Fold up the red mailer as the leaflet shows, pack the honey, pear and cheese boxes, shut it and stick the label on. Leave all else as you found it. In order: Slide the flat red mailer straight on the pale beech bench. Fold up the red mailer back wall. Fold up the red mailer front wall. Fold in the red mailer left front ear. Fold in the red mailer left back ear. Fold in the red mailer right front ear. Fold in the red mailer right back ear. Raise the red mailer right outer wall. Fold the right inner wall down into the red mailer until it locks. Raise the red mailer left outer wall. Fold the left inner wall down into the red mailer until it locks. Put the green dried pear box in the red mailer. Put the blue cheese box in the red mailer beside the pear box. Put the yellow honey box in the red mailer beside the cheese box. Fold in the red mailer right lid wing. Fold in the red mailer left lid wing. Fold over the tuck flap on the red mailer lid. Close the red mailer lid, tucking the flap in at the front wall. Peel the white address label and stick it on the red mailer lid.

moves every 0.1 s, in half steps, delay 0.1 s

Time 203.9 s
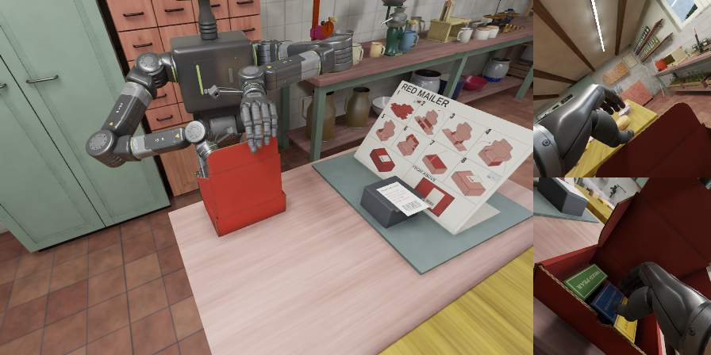C538 R476639402520595476560469426026t515528624i521568626m504568625r488569622l472571609e373612433 L492581383508571430492570571046t515483624i521423625m504422625r487422622l472420609e555559474

L462512576t500501500
L466518566512500501500
Rt500481501 L473528551522500501500t500502500
L480540529538500504500
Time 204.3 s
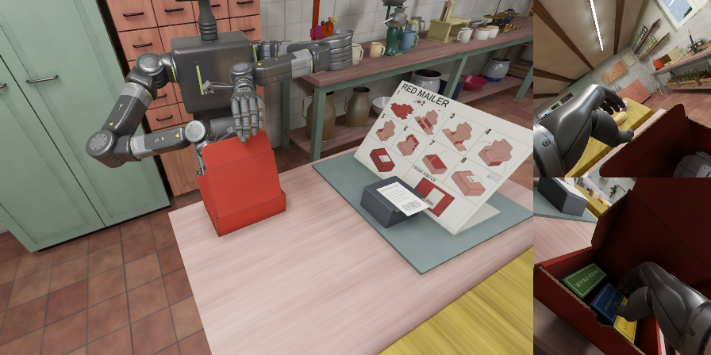C538 R476639402520595476560469426028t515526624i521568626m504568625r488569622l472571609e373612433 L484584398507573433492568573045t515482624i521423625m504422625r487422622l472420609e554558474

L487550511554500505500t500504500e486492491
L494556500564500506500t500505500e483492489
L496556494564500508500t501506500e481496487
L496546496552500507500t501509501e483500487
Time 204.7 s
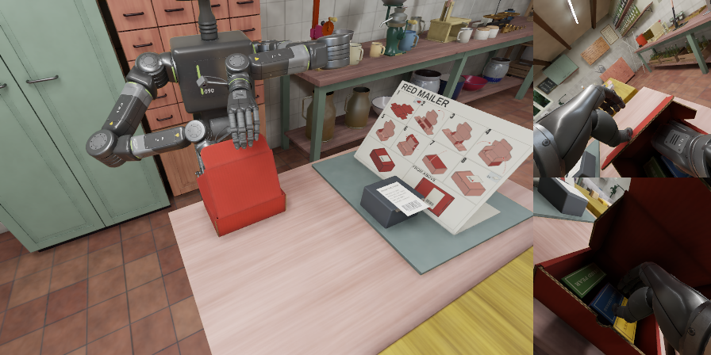C538 R476638402520595476560469426030t515523624i521568626m504568625r488569622l472571609e373612433 L481594402505592460490540591041t514479624i521423625m504422625r487422622l472420609e551556472

Rt500485502 L498528498528500504500t501511501
Lt501512501
Rt500486502 Lt501512501
Lt501510501
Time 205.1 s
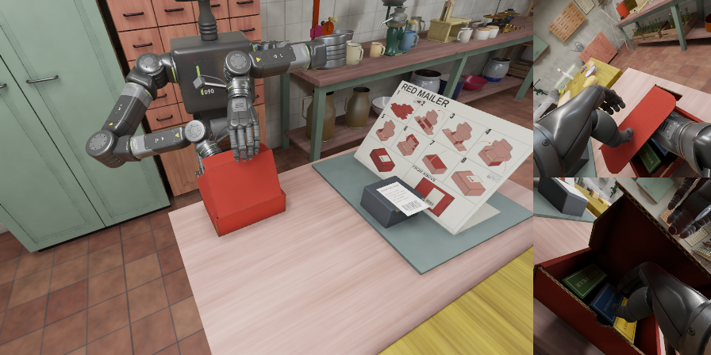C538 R476638402520595476560469426030t515523625i521568626m504568625r488569622l472571609e373612432 L481600403502599483489517598045t515482624i521423625m504422625r487422622l472420609e549556471

R498518504t500483501i500503500m500503500r500503500l500503500 Lt501508501
R496502508t500477499i500509500m500509500r500509500l500509500
R491484514500500500500t500469498i500514500m500514500r500514500l501511500
R482460529502494492500t500463495i500516499m500515500r500516500l500516499 Lt500503500
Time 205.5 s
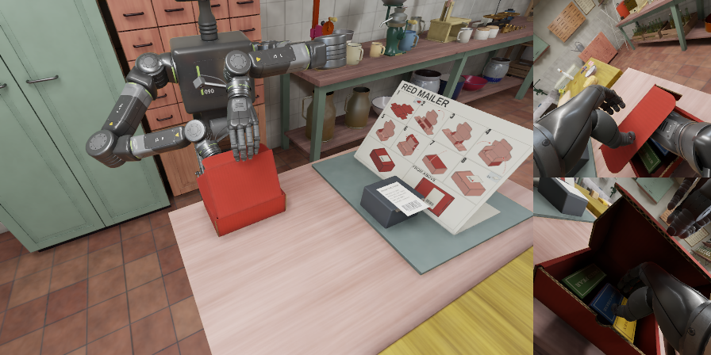C538 R476638402519595476560469426036t515521625i521572626m504572625r488572622l472574609e373612432 L481600403502599483489517598051t516488625i521423625m504422625r487422622l472420609e549556471

R467442544507490482500t500471494i500514500m500514500r500514500l500514499e441474513 Lt499501500
R441448553513486483500t501492498i500509500l500509499e411462523 Lt499499500
R419466549519488489500t501498499i500504500m500506500 Lt498496500
R400478534523490491500t501499499m500502500l500501500 Lt497494500
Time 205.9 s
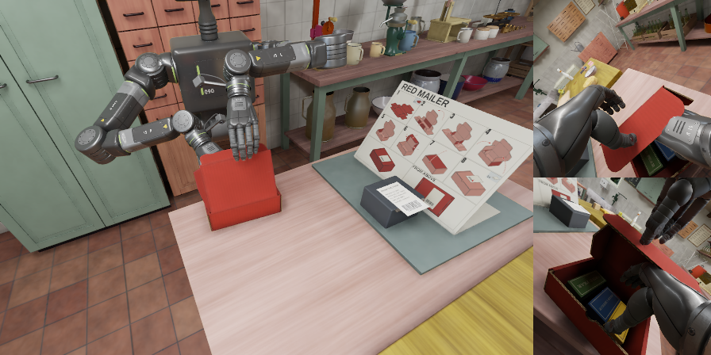C538 R470630409529594482561468428083t515491623i521590626m504589625r488590622l472592608e363608435 L480599403501599483489517598054t517492625i521423625m504422625r487422622l472420609e548556471

R395482514523496489500t500498499 L506514496t496493500
R400484490515508481500t500506501 Lt495493500
R413486475509518475500t499510502 Lt495494500
R428492460508524470500 Lt496495500
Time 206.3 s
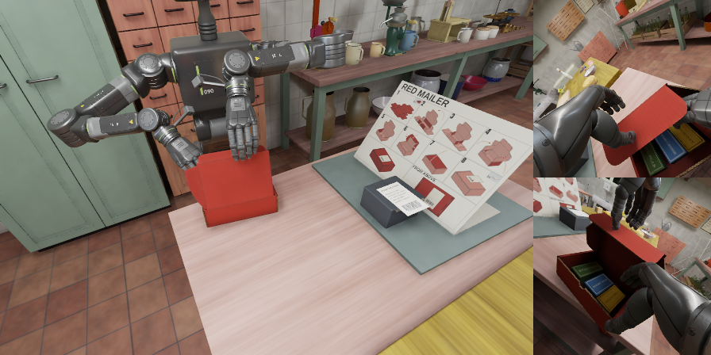C538 R450627413537593495560472425081t515495623i521590625m504591625r488591622l472592608e340598447 L480600403502599484489516598049t516487625i521423625m504422625r487422622l472420609e548556470

R441494448506524470500t500505501
R464496462505516480500t500502500
R487498483
hold
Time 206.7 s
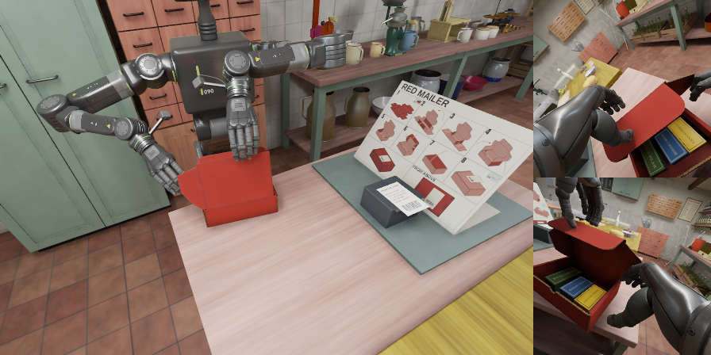C538 R438625405553585492542466416073t515502625i521591625m504591625r488591622l472592608e329591458 L480600403502599483489517598045t514483625i521423625m504422625r487422622l472420609e549556471

R502500500 Lt499499500
hold
R498500508 Lt499500500
R493500518 Lt500501500
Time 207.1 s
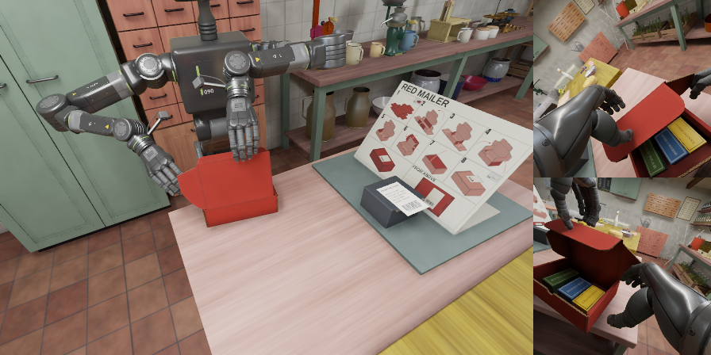C538 R438625405553584492542466416073t515503624i521591625m504591625r488591622l472592608e329591458 L480600403502599483489517598045t514483625i521423625m504422625r487422622l472420609e549556471

R487502521
R481502519
R469502510
R458502504 Lt500500499
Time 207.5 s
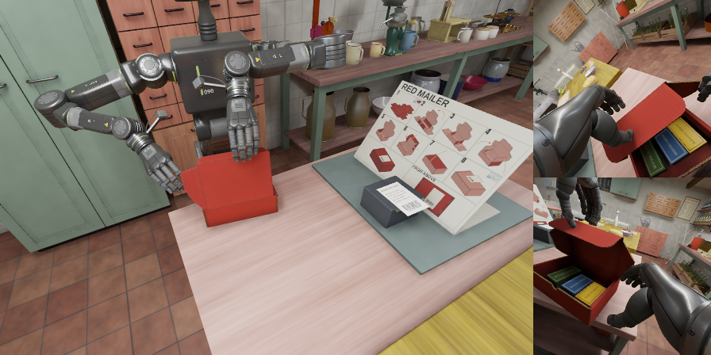C538 R435626408553584492542466416073t515503624i521591625m504591625r488591622l472592608e326588461 L480600403502599483489517598046t514484625i521423625m504422625r487422622l472420609e549556471

R460500502
hold
Lt501499500
R502500500
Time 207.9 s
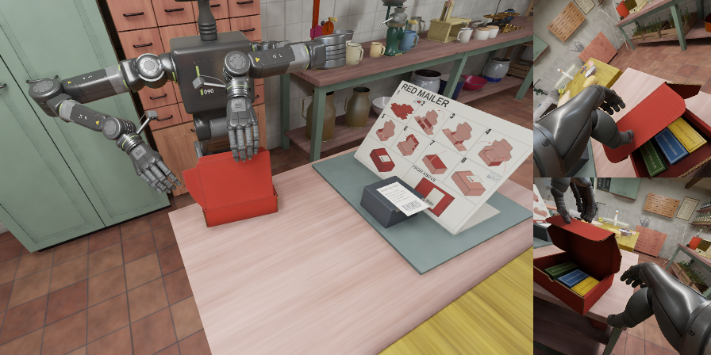C538 R428626408553584492542466416073t515503624i521591625m504591625r488591622l472592608e323581467 L480600403502599483489517598047t514484624i521423625m504422625r487422622l472420609e549556471

Lt501499501
R502498498498502500500
R506500492494512492500
R511500487491522483500
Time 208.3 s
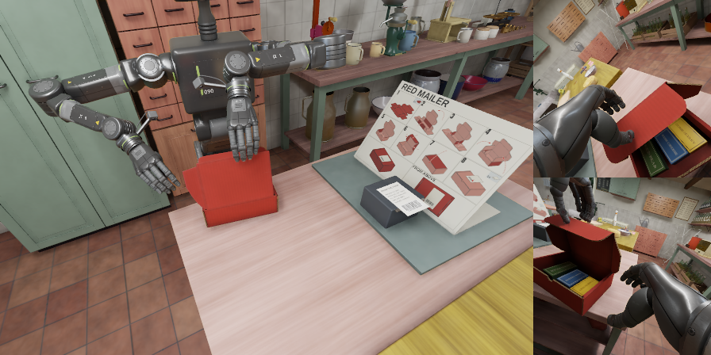C538 R428626408553584491541465416073t515503624i521591625m504591625r488591622l472592608e323582467 L480600403502599483489517598047t515485625i521423625m504422625r487422622l472420609e549556471

R513500483489528477500e506546502
R519496479487532475500e514576503 Lt501498500
R529496478488534473500e526602500
R541492480489528479500e541606490
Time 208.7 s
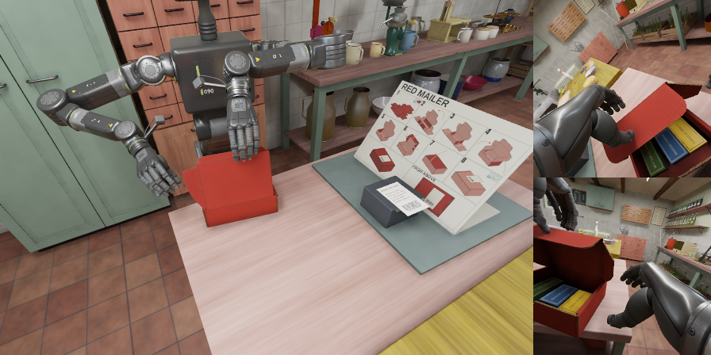C538 R431626403562574473517454413073t515503624i521591625m504591625r488591622l472592608e324590467 L480600403502599483489517598047t515485625i521423625m504422625r487422622l472420609e549556471

R555490485493518490500e554594475
R552492497496510498500e548566473
R539500514
R523504523 Lt501497500
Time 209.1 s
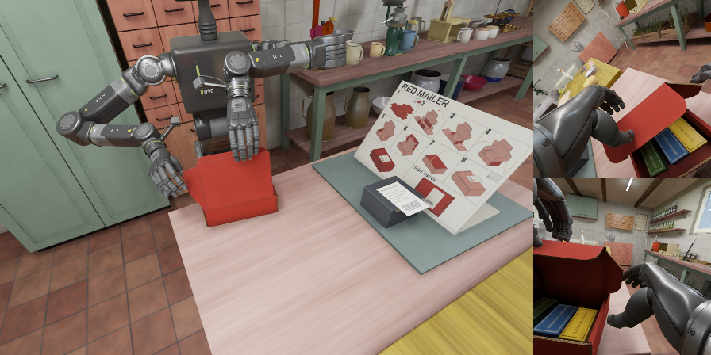C538 R441624401563568463503450414073t515503624i521591625m504591625r488591622l472592608e333609463 L480600403502599483489517598047t515485625i521423625m504422625r487422622l472420609e549556471

R515508525
R513510517
R517512511
R516514505500494502500
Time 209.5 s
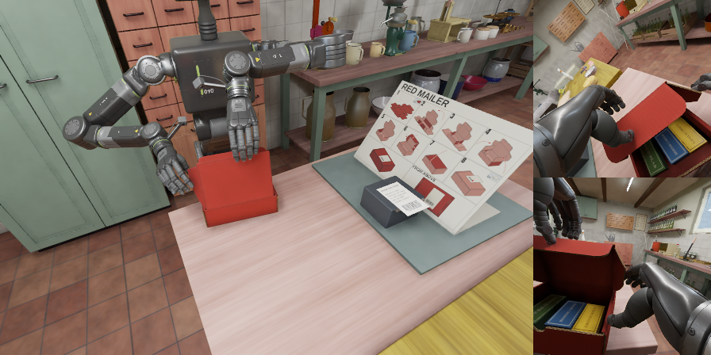C538 R444626405563568463503450414073t515503624i521591625m504591625r488591622l472592608e336613463 L480600403502599483489517598047t515484625i521423625m504422625r487422622l472420609e549556471

R508518500502486502500 Lt501498499
R506520496502480500500
R508518494500478500500
R512514495500478500500t498495500
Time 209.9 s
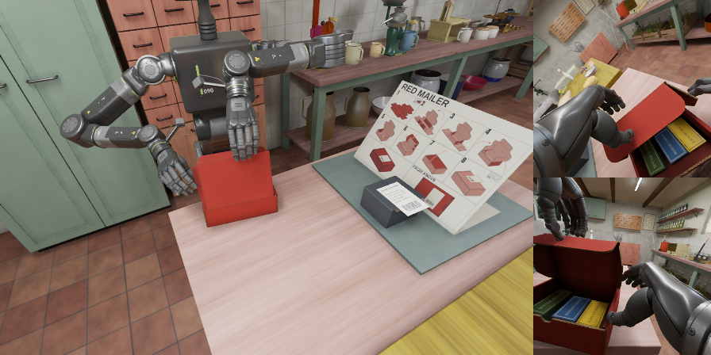C538 R444628405567568470512450414069t517507624i521591625m504591625r488591622l472592608e335611463 L480600403502599483489517598046t515483624i521423625m504422625r487422622l472420609e549556471

R512514495502482502500t496493500i500499500
R512514495504488502500
R510514495504492502500t495491500 Lt502499501
R510514497502496500500t494490499
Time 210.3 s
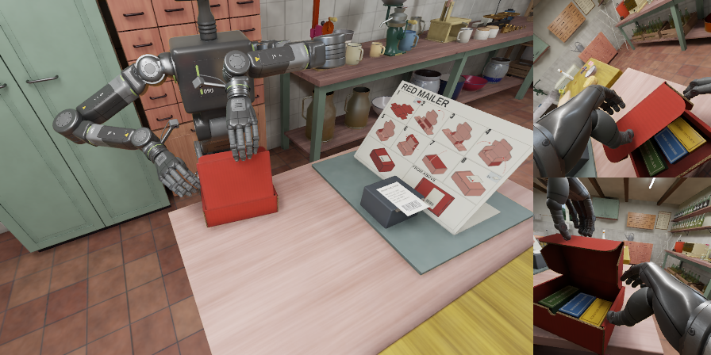C538 R445628405569569479522452415068t518508625i521591625m504591625r488591622l472592608e333606461 L480600403502599483489517598046t515484624i521423625m504422625r487422622l472420609e549556471

hold
Rt493489499
R508514498t493488499 Lt501499500
Rt493488498
R508514498500500500500t492487498 L502502496502504500500t501501500i500498500m500498500r500498500l500498500
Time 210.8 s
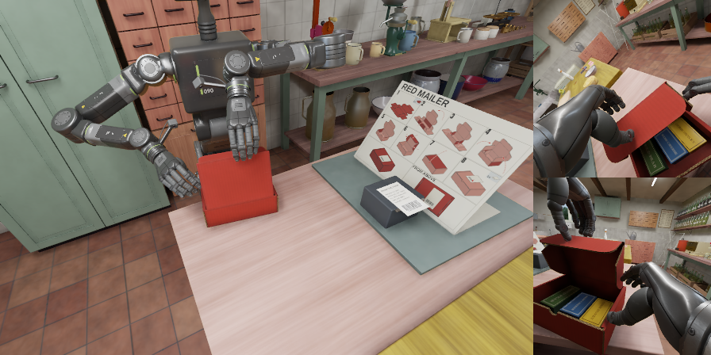C538 R446628405569570481524453415069t517507625i521590625m504591625r488591622l472592608e333605460 L480600403502599483489517598046t515484625i521423625m504422625r487422622l472420609e549556471

R510514499500496500500i501501500 L492506496512524501500t501502500
R510512499498494500500t492486498 L486512495522538501500
R510512499498494500500t492486497 L490516495530528500500t501502500
R508514500498496500500t492486497i501502500 L496516498532512500500
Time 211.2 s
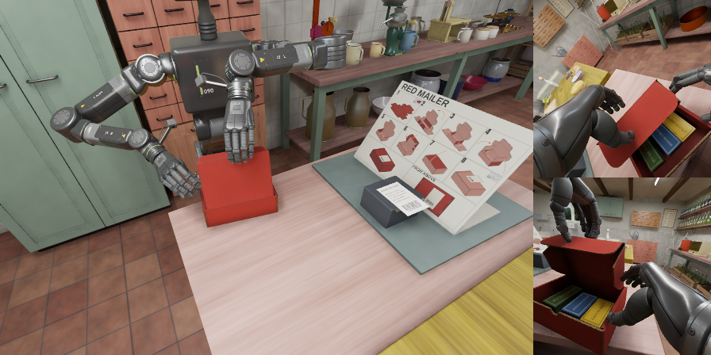C538 R446627405570570483526454415070t516505625i521590625m504591625r488591622l472592608e333604460 L478601404500600494506506600050t515486624i521421625m504420625r487420622l472418609e549557471

Rt492485497 L498514504522502499500
R506514500 L499512510
R508514500500500502500t491485497 L499510516498500500500
R508516500502500502500i501503500 L499510518494500502500t501499500
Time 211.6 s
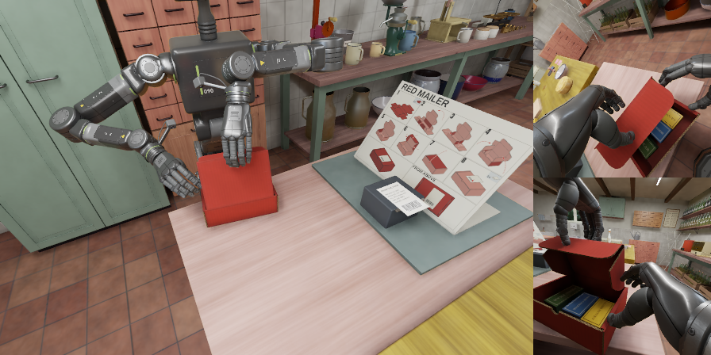C538 R446627405570570484527454416071t516504624i521590625m504591625r488591622l472592608e332603460 L477604405501600507508492599051t515487624i521421625m504420625r487420622l472418609e546558469

R508516498502502502500 L499510516490500501500
R506516498504502502500t493488497 L501510516488498501500
R508518496508502502500t499499500i500499500m500499500 L501510516490498501500
R508518496510504503500t501507501i500496500m500498500 L499512516t500499500
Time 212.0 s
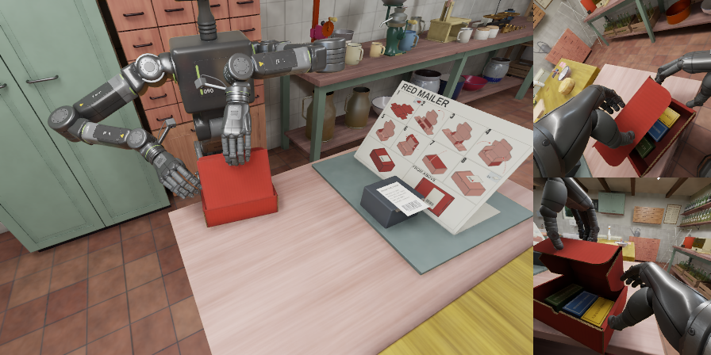C538 R446628404569571487528457414075t514501624i521591626m504591625r488591622l472592608e333602458 L476606409500600501508499600051t515486624i521421625m504420625r487420622l472418609e549559470

R508518494512504505500t501513501i500493500m500496499 L497516518494500500500e508502504
R510516495512504505500i500495500m500497500 L499518520492500500500e506500504
R512514493510504503500t500508500i500498500m500499500 L501516514t501498500
R510512497508506500500t500503500i500502500m500501500 L502514508500500502500
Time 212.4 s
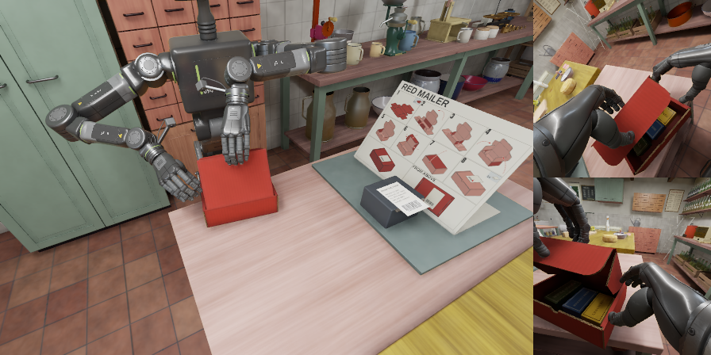C538 R446629404566575493527467410063t515507624i521584625m504587625r488591622l472592608e333600456 L475608413500600498508502600051t515487624i521420625m504420625r487420622l472418609e550559471

R510512497t500501500i500504500m500502500 Li501500501
Rt501500500
Rt501499500i500503500
R508510498t501498501m500501500 Lt500497500i500501500
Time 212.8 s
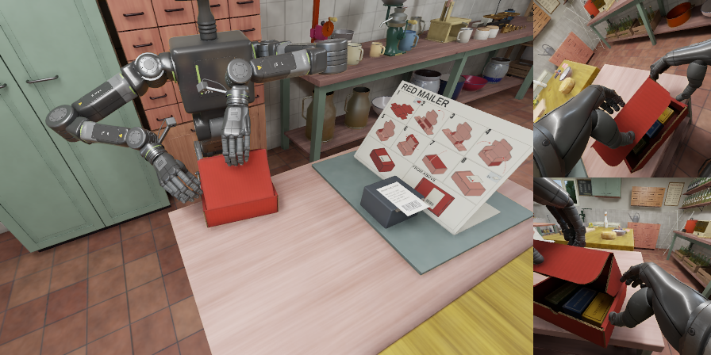C538 R446630404566575494526470408066t515507624i521588625m504589625r488591622l472592608e334600455 L475610414500600498508502600052t515487624i521419626m504420625r487420622l472418609e551560471

Rt500496501r500499500l500499500 Li500502500
Rt500495501i500502500m500501500r500501500l500501500
R506508500t500494500m500501500 Lt500496500
R500498498t500493500r500501500
R492486498 Lt500495500
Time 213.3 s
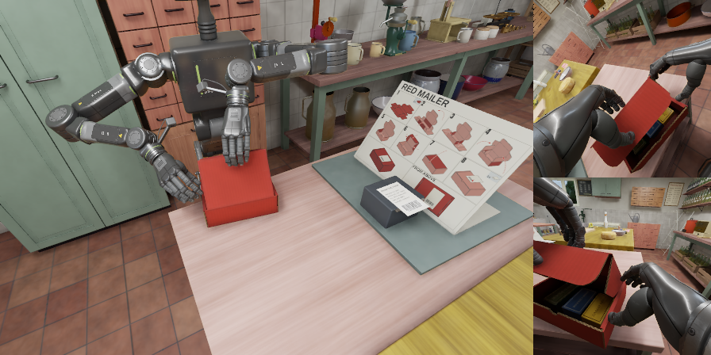C538 R446630403566575494526470408069t515507625i521590626m504590625r488591622l473591609e334600455 L475610414500600498508502600052t515488624i521420626m504420625r487420622l472418609e551560471

R482472493498500500500t500493499 Li500502499
R477470489500494504500t500499499
R477482479504484508500t500502500 Lt499495500
R482496469507476512500t500503500e499448480 Lt500494500
